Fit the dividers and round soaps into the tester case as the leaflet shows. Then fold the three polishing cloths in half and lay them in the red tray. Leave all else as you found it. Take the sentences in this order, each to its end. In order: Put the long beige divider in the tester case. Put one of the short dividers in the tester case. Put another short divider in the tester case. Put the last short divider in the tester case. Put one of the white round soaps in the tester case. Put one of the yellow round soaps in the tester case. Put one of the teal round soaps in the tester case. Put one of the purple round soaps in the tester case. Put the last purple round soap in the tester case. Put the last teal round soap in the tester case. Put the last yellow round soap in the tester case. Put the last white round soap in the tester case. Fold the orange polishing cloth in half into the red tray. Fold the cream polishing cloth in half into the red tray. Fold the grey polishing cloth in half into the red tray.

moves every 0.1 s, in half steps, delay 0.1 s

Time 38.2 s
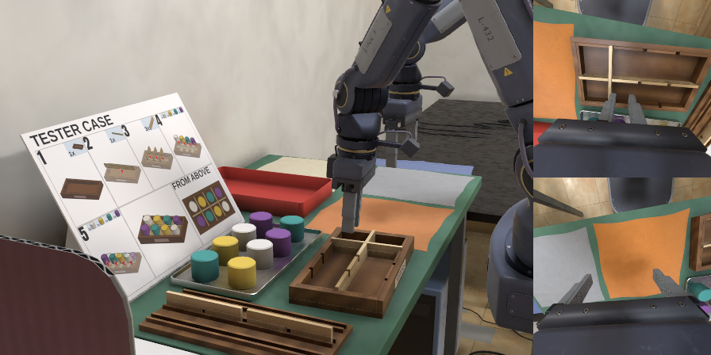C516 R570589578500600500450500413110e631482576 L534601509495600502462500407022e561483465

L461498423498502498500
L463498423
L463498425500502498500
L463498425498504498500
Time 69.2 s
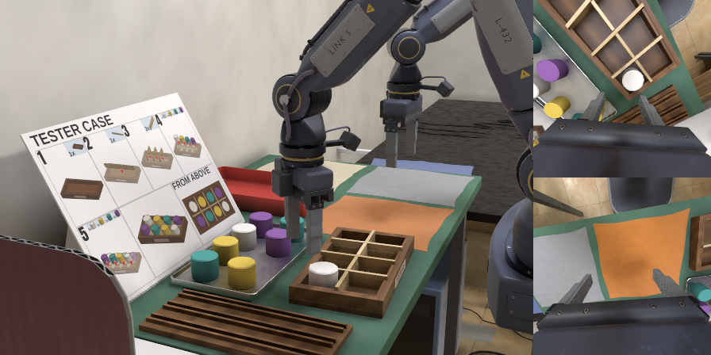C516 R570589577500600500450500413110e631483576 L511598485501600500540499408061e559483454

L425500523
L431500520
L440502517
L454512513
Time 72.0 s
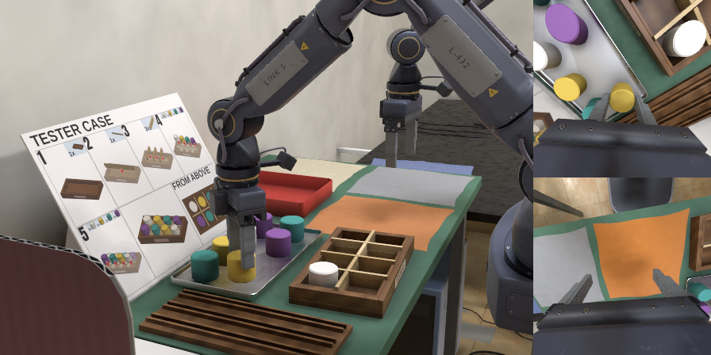C516 R570589577500600500450500413110e632483575 L489606492501600500540499408045e542497463

L512440501
L536454504
L560474507
L573490509
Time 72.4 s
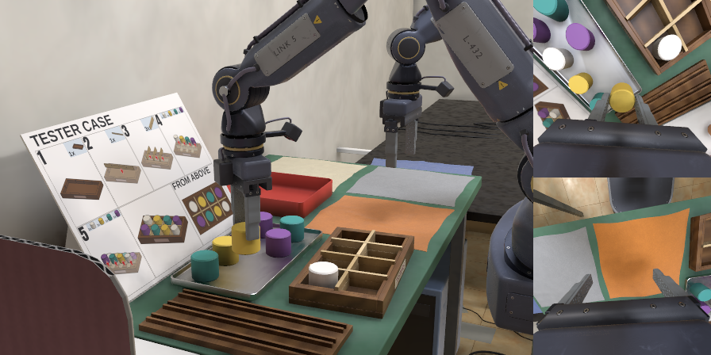C516 R569589577500600500450500413110e632483575 L493595492501600500540499408045e548491460

L575496509
L573498509
L571498508
L566498508
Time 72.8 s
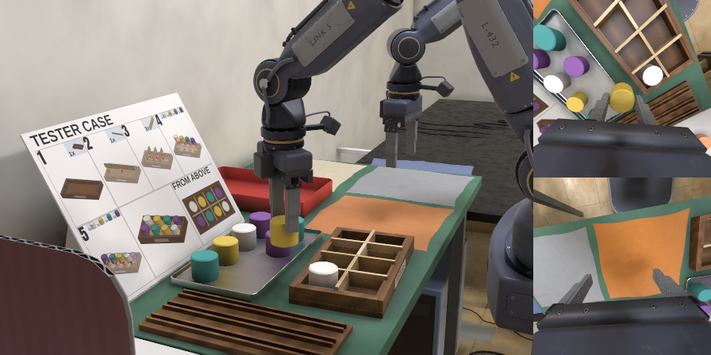C516 R570589577500600500450500413110e631483575 L509594494500600499540499408045e557485458

L562500507
L556502507
L546506505
L534516504
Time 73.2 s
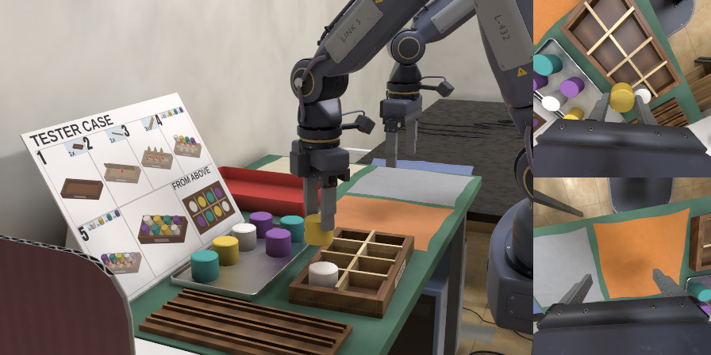C516 R570589577500600500450500413110e631483575 L522594496500600499540499408045e563481456

L520526502
L510532499
L504534498
L502532498
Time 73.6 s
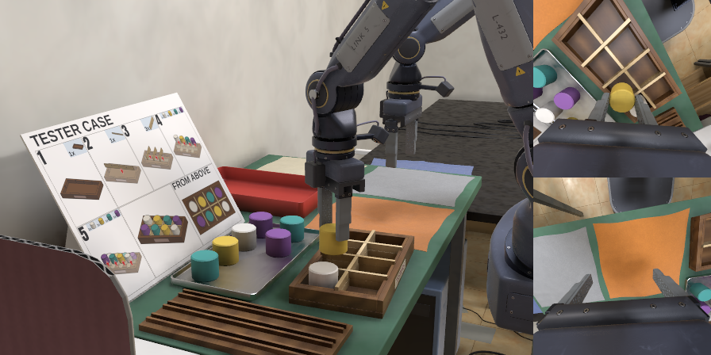C516 R570589578500600500450500413110e631483575 L527599497501600499540499408045e562482458

L502528498
L502524498
L500520500
L500516500
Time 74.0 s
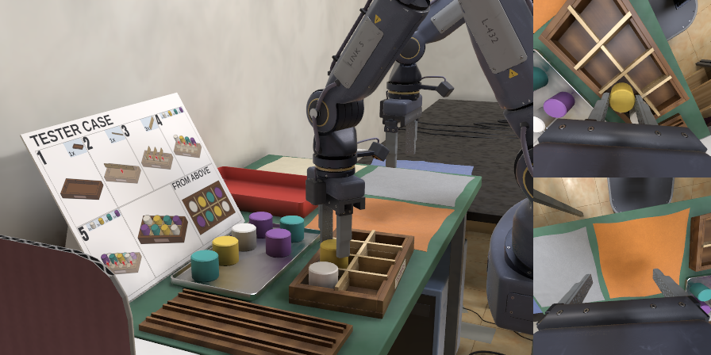C516 R570589577500600500450500413110e631483575 L527606496501600499540499408045e558484462

L502510500
L502504498
L502500498
hold
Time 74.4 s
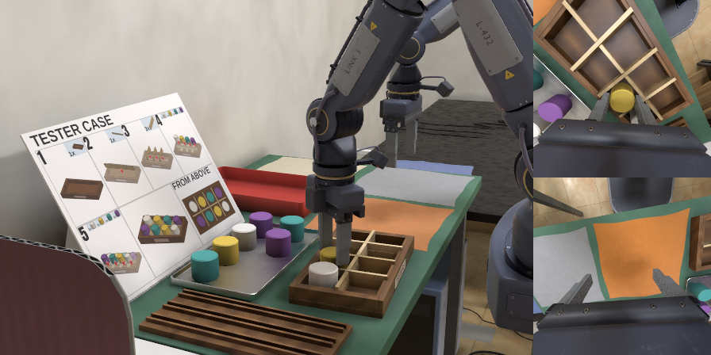C516 R570589578500600500450500413110e631483575 L527609497501600499540499408045e557485464

hold
L502500500502500500516
hold
hold
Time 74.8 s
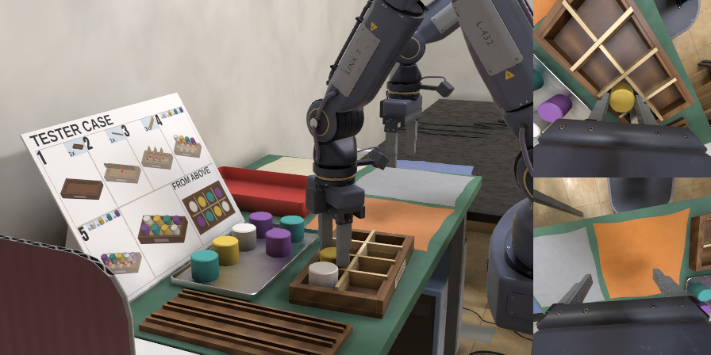C516 R570589578500600500450500413110e631483575 L527609497501600500540500408045e557485464

L500498498
hold
hold
hold
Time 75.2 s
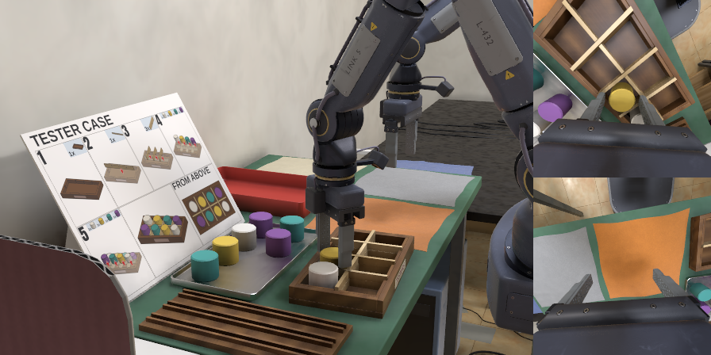C516 R570589577500600500450500413110e631483575 L527609496501600500540500408061e557485464

hold
L502488498
L502476500
L502464500
L500456504
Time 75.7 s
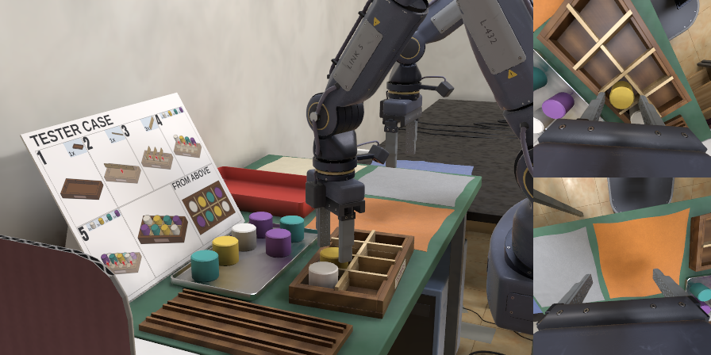C516 R570589577500600500450500413110e631483575 L527606496501600500540500408061e558484462

L493460521
L485470543
L478484564
L473496575
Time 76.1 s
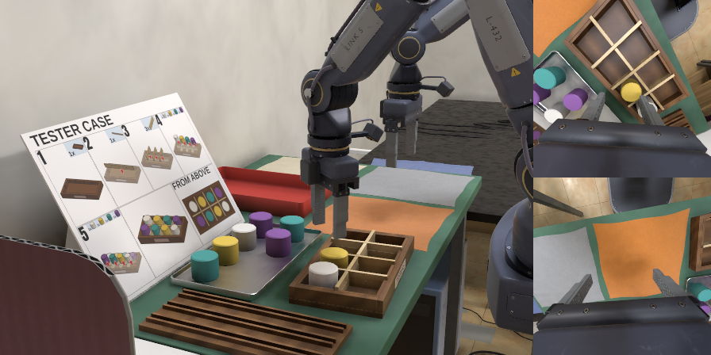C516 R570589577500600500450500413110e631483575 L525598503501600500540500408061e561483461

L470500581
L472498581
L473498577
L473500577
